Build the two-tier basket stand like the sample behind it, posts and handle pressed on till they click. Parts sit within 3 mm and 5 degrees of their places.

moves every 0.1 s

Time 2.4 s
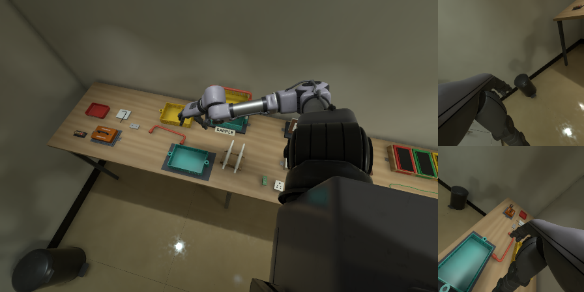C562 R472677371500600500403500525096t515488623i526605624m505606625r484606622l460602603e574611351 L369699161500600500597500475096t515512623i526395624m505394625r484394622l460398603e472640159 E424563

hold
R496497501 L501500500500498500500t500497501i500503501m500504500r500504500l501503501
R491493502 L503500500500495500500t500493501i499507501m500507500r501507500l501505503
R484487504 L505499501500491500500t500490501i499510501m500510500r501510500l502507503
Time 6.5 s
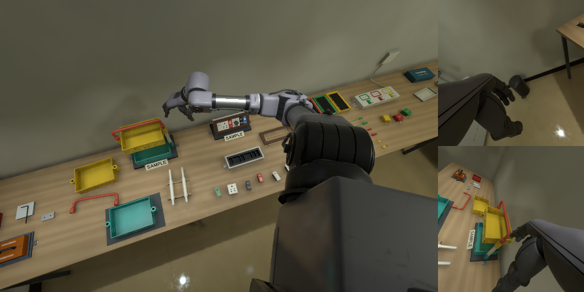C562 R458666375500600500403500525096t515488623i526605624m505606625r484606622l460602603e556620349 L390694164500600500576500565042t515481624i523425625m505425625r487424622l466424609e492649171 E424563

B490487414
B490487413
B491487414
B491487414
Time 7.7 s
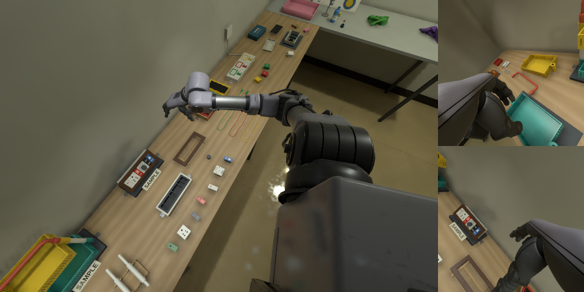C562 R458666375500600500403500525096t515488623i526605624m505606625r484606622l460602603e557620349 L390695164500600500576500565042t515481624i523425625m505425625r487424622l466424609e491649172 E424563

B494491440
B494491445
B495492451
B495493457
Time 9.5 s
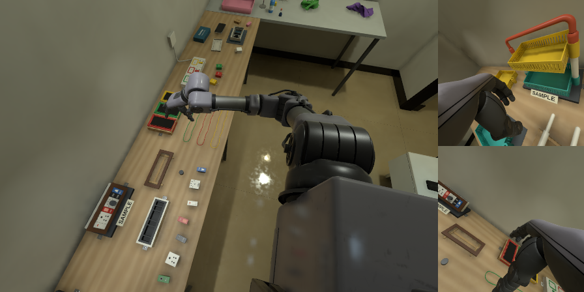C562 R458666375500600500403500525096t515488623i526605624m505606625r484606622l460602603e560620349 L390695164500600500576500565042t515481624i523425625m505425625r487424622l466424609e491649173 E424563

R500525500e499525497 L500526500e500522500
R500527500e499526497 L500527500e500522500
R500524500e500524498 L500524500e500522500
R500520500e500521501 L500520500e500521500
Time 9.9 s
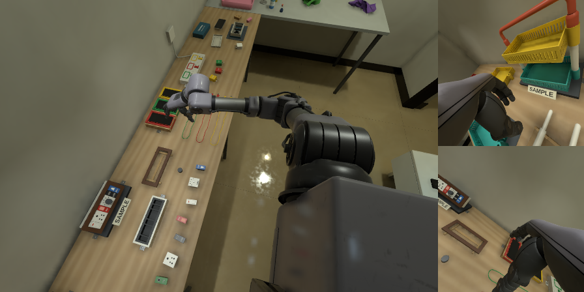C562 R457668375500600500403500525096t515488623i526605624m505606625r484606622l460602603e560621348 L390696164500600500576500565042t515481624i523425625m505425625r487424622l466424609e491649173 E424563

R500520500e500520501 L500520500e500521500
R500520500e501519501 L500519500e500521500
R500515500e501516504 L500515500e500521500
R500507500 Le500513500
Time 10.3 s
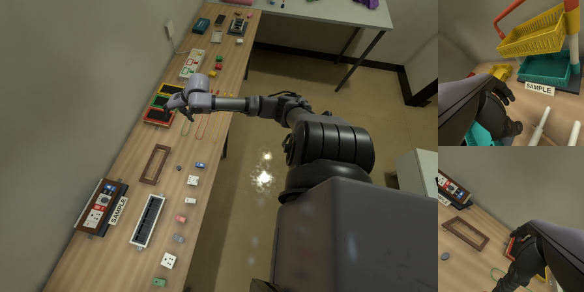C562 R457667375500600500403500525096t515488623i526605624m505606625r484606622l460602603e560621348 L390695164500600500576500565042t515481624i523425625m505425625r487424622l466424609e491649173 E424563

hold
hold
hold
hold
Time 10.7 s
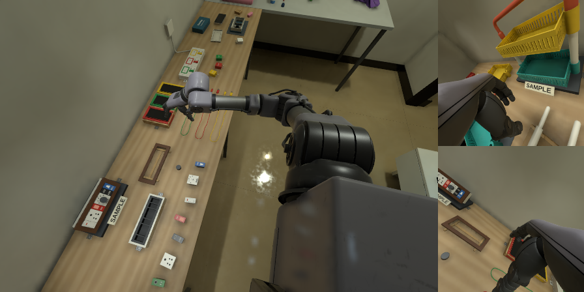C562 R458666375500600500403500525096t515488623i526605624m505606625r484606622l460602603e560620349 L390694164500600500576500565042t515481624i523425625m505425625r487424622l466424609e491649173 E424563

E501500
R500500500 E513500
E536501
E566502
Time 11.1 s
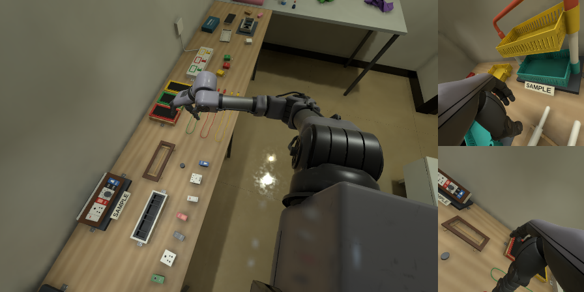C562 R464666377500600500405500530096t515488623i526605624m505606625r484606622l460602603e566620346 L387694169500600500579500561042t515481624i523425625m505425625r487424622l466424609e488649174 E427563

E597503
E624504
E646505
E661505
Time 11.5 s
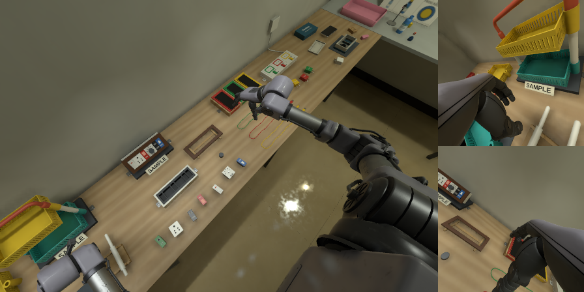C563 R543666376500600500434500576096t515488623i526605624m505606625r484606622l460602603e614620296 L368694239500600500599500511042t515481624i523425625m505425625r487424622l466424609e457649190 E459564

E667506
E667505
E657505
E639504
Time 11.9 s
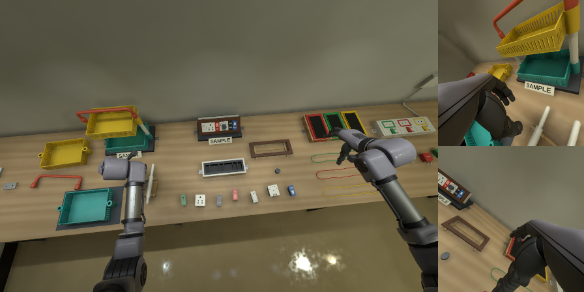C565 R622666317500600500498500600096t515488623i526605624m505606625r484606622l460602603e625619211 L400694324500600500584500445042t515481624i523425625m505425625r487424622l466424609e437649230 E498565

E616504
E586503
E553502
hold
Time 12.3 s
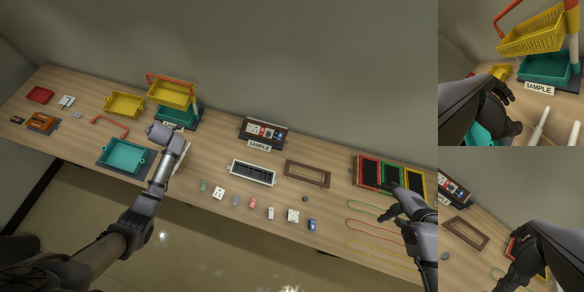C565 R642665272500600500532500595096t515488623i526605624m505606625r484606622l460602603e609619171 L436694353500600500560500420042t515481624i523425625m505425625r487424622l466424609e438649252 E518566

hold
hold
hold
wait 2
R500492502 L500501499500497500500
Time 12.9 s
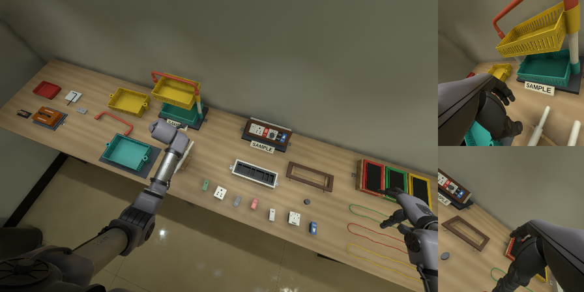C565 R643665267500600500535500594096t515488623i526605624m505606625r484606622l460602603e607619167 L440694355500600500557500418042t515481624i523425625m505425625r487424622l466424609e439649254 E520566

R499483505 L500503497500494500500
R500474507 L500505495501491500500
R499472507 L499507493501488501500
R499476506 L499511489500485501500
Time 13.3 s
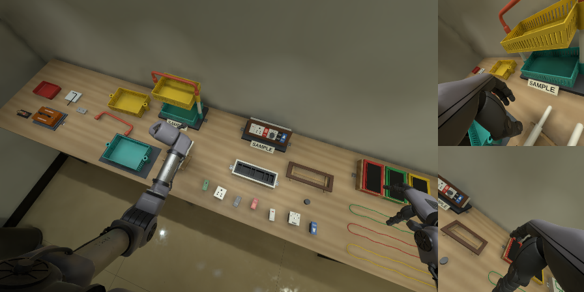C565 R643656269500600500535500594096t515488623i526605624m505606625r484606622l460602603e610615168 L439696353500600501567501426042t515481624i523425625m505425625r487424622l466424609e441649253 E520566

R499485504 L500515486500483501500
R499492502 L500520484499482500500
L501524485499485499500
L501527490499490499500
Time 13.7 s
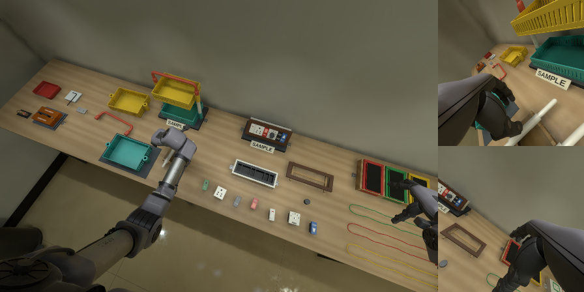C565 R642652270500600500535500594096t515488623i526605624m505606625r484606622l460602603e612613169 L439704347500600500583500444042t515481624i523425625m505425625r487424622l466424609e445649253 E520566

L500527494500495500500
L500521498500498500500
L500514500
L500506501
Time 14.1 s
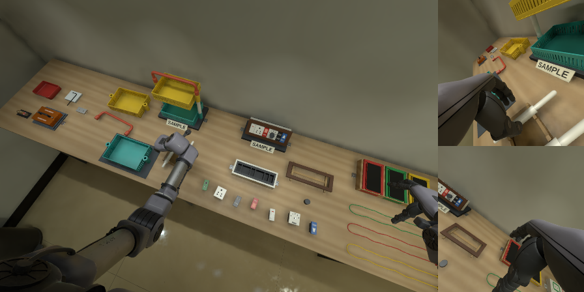C565 R642652270500600500535500594096t515488623i526605624m505606625r484606622l460602603e612613169 L440713346500600500585500448042t515481624i523425625m505425625r487424622l466424609e446648254 E520566

hold
L500500500
hold
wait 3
L500508500t500496500i500502500m500503500r500504500l501504500
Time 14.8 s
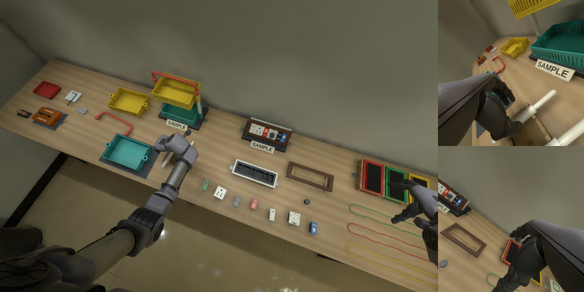C565 R642652270500600500535500594096t515488623i526605624m505606625r484606622l460602603e612613169 L440713346500600500585500448042t515481624i523425625m505425625r487424622l466424609e446648254 E520566

L500517500t500495500i500504500m500505500r500505500l501505500
L500523500
L500525500t500498500i500501500m500499500
L500520500t500494499i500502500m500501500r500501500
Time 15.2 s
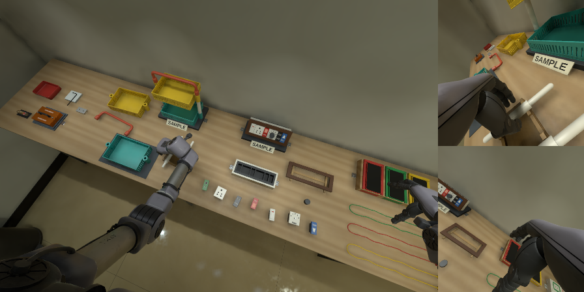C565 R642652270500600500535500594096t515488623i526605624m505606625r484606622l460602603e612613169 L440722346500600500585500448033t515477624i523429625m505429625r487429622l467428609e447647256 E520566

L500513500t500501500i500499500m500499500
L500507500t500498500i500501500m500502500
Lt500502500
Lt500498500m500501500
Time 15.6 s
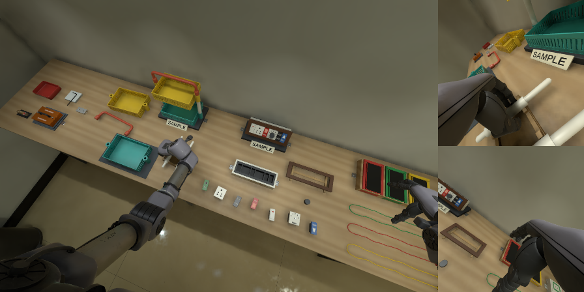C565 R642652270500600500535500594096t515488623i526605624m505606625r484606622l460602603e612613169 L440725346500600500585500448031t515475624i523429625m505429625r487429622l467428609e447647258 E520566

L500500500t500494499i500503500m500501500r500505500l501505500
Lt500499500i500502500m500502500r500503500l501503500
Lt500498500i500504500m500504500r500505500l501505500
Lt500499501i500504500m500504500r500505500l501505500
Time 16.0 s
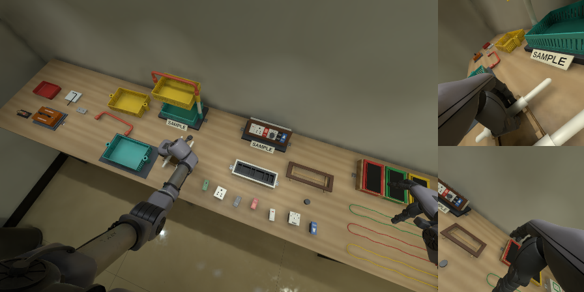C565 R642652270500600500535500594096t515488623i526605624m505606625r484606622l460602603e612613169 L440726346500600500585500448025t515472624i522433625m505432625r488434622l468433609e447647258 E520566

Lm500505500r500505500
Lt500497500i500504500m500505500r500505500l501505500
Lt500496500i500504500m500505500r500505500l501505500
Lt500496500i500504500m500505500r500505500l501505500
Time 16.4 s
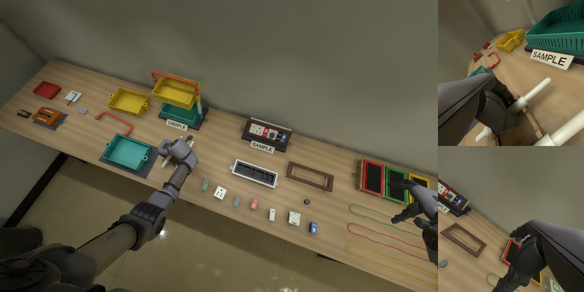C565 R642652270500600500535500594096t515488623i526605624m505606625r484606622l460602603e612613169 L440725346500600500585500448016t515469624i522437625m505438625r488440622l469440609e447647258 E520566

Lt500496500i500504500m500505500r500505500l501505500
Lt500501500i500502500m500505500r500501500l501505500
Lt500497499i500501500m500500499r500502499l500501500
Lt501492498i500502499m500500499r500502499
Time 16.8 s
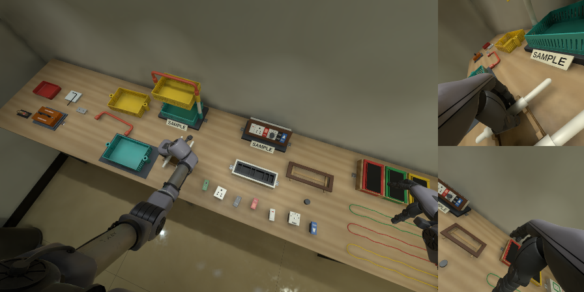C565 R642652270500600500535500594096t515488623i526605624m505606625r484606622l460602603e612613169 L440725346500600500585500448015t515470625i522439625m505441625r488442622l470444609e447647258 E520566

Lt501487496i500504498m500500499
Lt501487496i500505498m500502499
L500499500m500503499
L500493500t501490497
